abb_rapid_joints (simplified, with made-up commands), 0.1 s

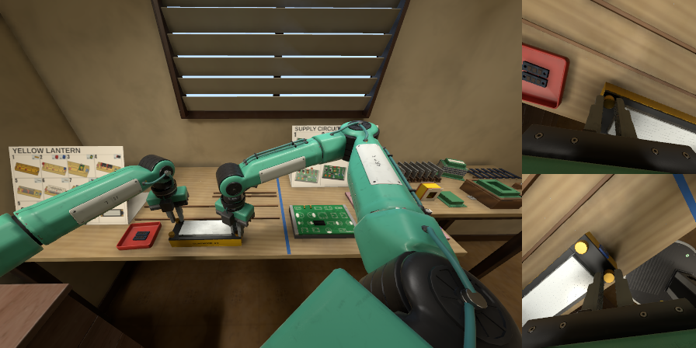R joints 101 52 -106 125 91 -80 136, 466 -217 70, 0 -1 -100, -91 -42 0, 17. L joints 89 4 -91 71 -91 88 -137, 641 -74 70, 0 0 -100, -40 -92 0, 17. Torso joints 508. Base. Camera 126 -55 547, 66 -50 -56, -61 -80 0
T_ROB_R: MoveAbsJ [101.4,52.0,-106.4,124.7,91.3,-80.3,136.5], v10, fine, tool0;
T_ROB_R: g_MoveTo 17.0;
T_ROB_L: MoveAbsJ [89.0,4.2,-91.2,70.7,-90.7,88.0,-137.0], v10, fine, tool0;
T_ROB_L: g_MoveTo 17.1;
Set_torso [507.8];
Set_base [0.0,0.0,0.0];

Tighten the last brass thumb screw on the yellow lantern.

T_ROB_R: MoveAbsJ [102.2,52.0,-107.3,124.7,91.7,-79.7,163.1], v40, fine, tool0;
T_ROB_R: g_MoveTo 12.7;
T_ROB_L: MoveAbsJ [89.1,4.1,-91.3,70.6,-90.7,88.1,-163.4], v10, fine, tool0;
T_ROB_L: g_MoveTo 12.9;
Set_base [0.0,0.1,0.0];
